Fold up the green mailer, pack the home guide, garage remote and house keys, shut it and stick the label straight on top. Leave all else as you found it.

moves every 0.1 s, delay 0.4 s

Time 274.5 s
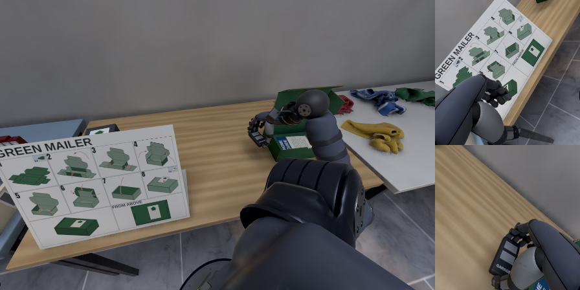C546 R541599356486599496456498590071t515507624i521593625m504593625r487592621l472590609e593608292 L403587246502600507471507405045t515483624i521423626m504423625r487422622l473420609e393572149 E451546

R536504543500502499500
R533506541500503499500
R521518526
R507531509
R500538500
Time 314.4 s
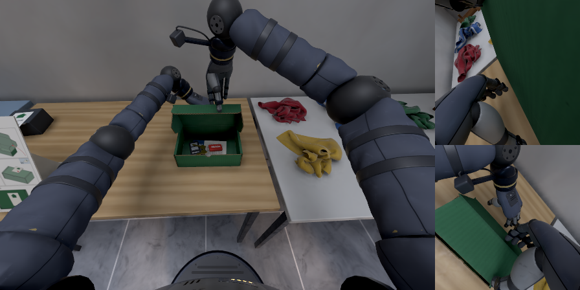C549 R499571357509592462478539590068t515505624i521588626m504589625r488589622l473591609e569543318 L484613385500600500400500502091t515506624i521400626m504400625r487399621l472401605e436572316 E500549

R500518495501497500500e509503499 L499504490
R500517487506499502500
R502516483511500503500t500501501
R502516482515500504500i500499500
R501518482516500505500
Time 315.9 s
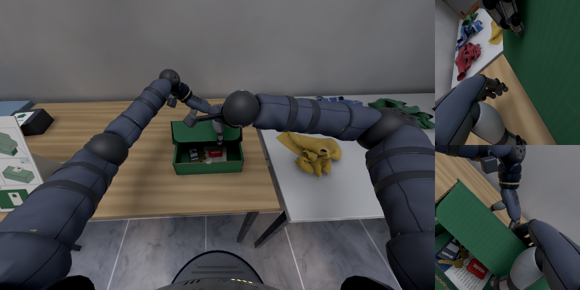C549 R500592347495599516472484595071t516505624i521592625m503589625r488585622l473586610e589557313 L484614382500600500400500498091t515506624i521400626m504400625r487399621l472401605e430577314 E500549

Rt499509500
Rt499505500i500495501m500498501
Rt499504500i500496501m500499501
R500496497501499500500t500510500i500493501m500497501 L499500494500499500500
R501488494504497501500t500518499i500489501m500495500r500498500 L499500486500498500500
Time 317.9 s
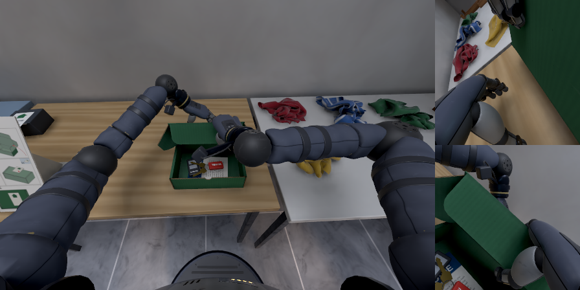C549 R501592341486591540472458586043t515519624i520579625m504576625r488579621l472573609e595563310 L484614373500600500400500494091t515506624i521400626m504400625r487399621l472401605e422583309 E500549

hold
Ri501497500
Rt500501500
hold
Ri500497500 L502499501
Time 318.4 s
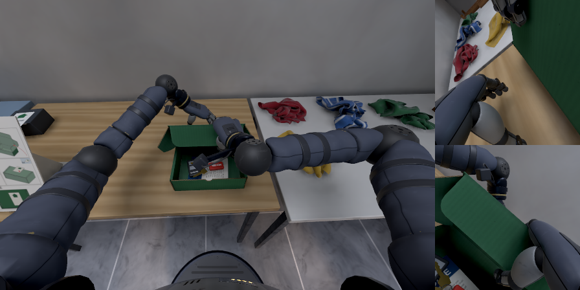C549 R501592340485589544473454584046t515517624i520580626m504576625r488579621l472573609e595565310 L484614373500600500400500494091t515506624i521400626m504400625r487399621l472401605e422583309 E500549

hold
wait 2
R502517498t500501500i500498500
R501510500t500501500i500499500
R500504501t500499500i500501500m500501500r500501500l500501500
R500498501t500498500i500503500m500503500r500503500l500503500
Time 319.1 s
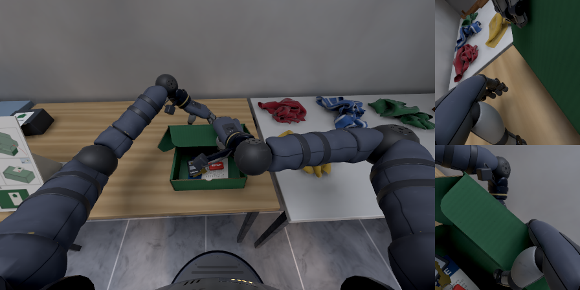C549 R501592340485589544473454585047t515517624i521581625m504576625r488579621l472573609e595565310 L484614373500600500400500494091t515506624i521400626m504400625r487399621l472401605e422583309 E500549

R500498501t500497500i500504500m500504500r500504500l500504500
Rt499494500i500505500m500507500r500506500l500508500
Rt499486500i500514500m500514500r500513500l501515499
Rt499481499i500516500m500516500r500513500l501516498
Rt499483499i500515499
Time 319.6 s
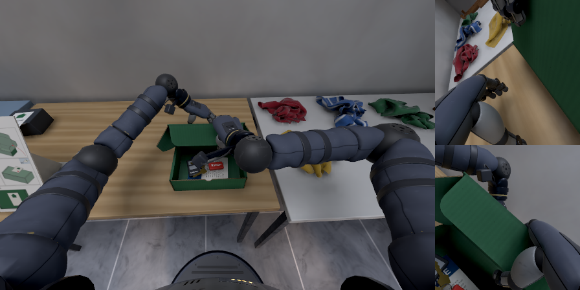C549 R500591340486589543473455585050t516514624i521582625m504577625r488580621l472574609e595564309 L484614373500600500400500494091t515506624i521400626m504400625r487399621l472401605e422583309 E500549

Rt499489498i500510498l500508497
hold
Rt500509502i500495502m500498500r500497500l500500501
Rt500521504i500487504m500495500
R500500499t500518503i500489503r500498500l500498501
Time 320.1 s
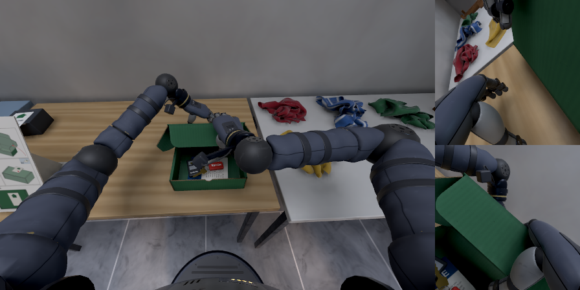C549 R500591341485588544473453584089t515494624i521602625m504595626r488595621l473593608e595565309 L484614373500600500400500494091t515506624i521400626m504400625r487399621l472401605e422583309 E500549

Rt500501500i500501499m500501500r500501500l500502499
Rt499488497i500510496m500505500r500503500
Rt499486496i500512496m500507500r500505500l500506497
Rt500490497i500508497
Rr500503500
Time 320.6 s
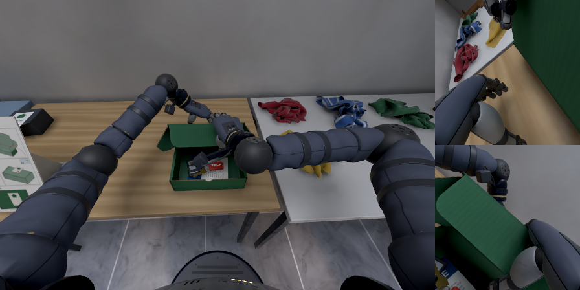C549 R500591341485588544473453584079t516500625i521597627m504592625r488594621l473593608e595565309 L484614373500600500400500494091t515506624i521400626m504400625r487399621l472401605e422583309 E500549

Rt500498499
hold
R500500501500500500500t499496498i500503498m500504500r500504500l499506497
R500494503497500499500t499488494i500514490m500521491r500521492l499513493e499490502
R500488506494501497500t501478484i500519484m500529484r500529484l498525481
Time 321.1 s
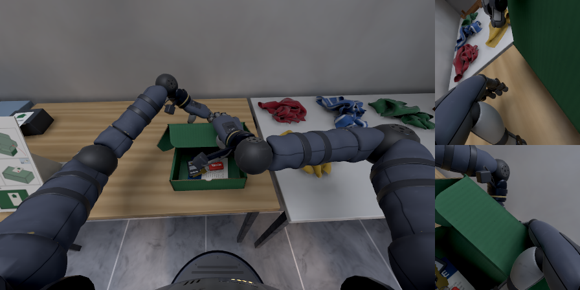C549 R500591340485588545473453584096t515486621i521610622m504599625r488599621l473596606e595565309 L484614373500600500400500494091t515506624i521400626m504400625r487399621l472401605e422583309 E500549

R500484507492501497500t503479479i500519484l497525478
R500484506491501497500t498485482i500509492m500513490r500512491l497518483
R500484505491500497500i500502499m500505496r500505496
R500484503491500497500t510481484l499503496
R500484502491500498500t514483484
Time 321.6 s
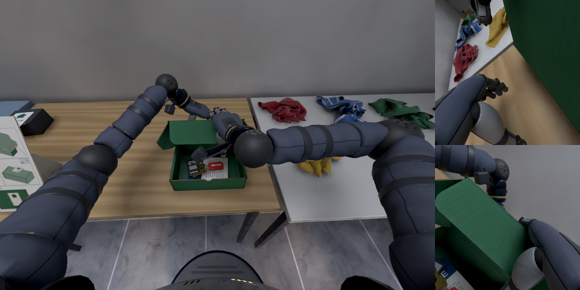C549 R500588342487590541472457586096t516475616i521621614m504617618r487617615l472608600e594561310 L484614373500600500400500494091t515506624i521400626m504400625r487399621l472401605e422583309 E500549

R503483502491499498500t511493489r500501499
R518478502492496497500t511495492
R535475501493492497500t510494491e535485481
R548481499497487500500t505496497e550496468
R553492498501485502500t501498499e558507457
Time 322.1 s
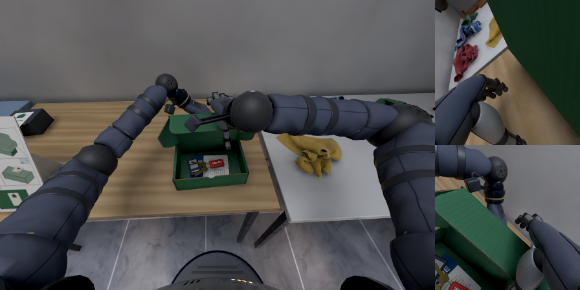C549 R501580343492597525471474592096t509464605i521630607m504630608r487630605l469625583e592553312 L484614373500600500400500494091t515506624i521400626m504400625r487399621l472401605e422583309 E500549

R555499498504484502500t499499500
R554501498504484502500
R554501498504484503500
R550500499504485503500
R532500500503491502500
